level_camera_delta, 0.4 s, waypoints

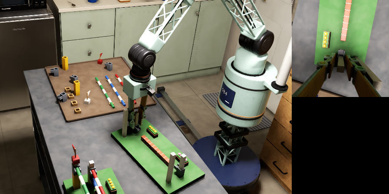R 44 1037 1274, 0 100 0, -80 0 -60, 33. Base. Camera 1122, 5 58 82, 100 -9 0

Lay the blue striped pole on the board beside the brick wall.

R498403503500500500490 B500500500
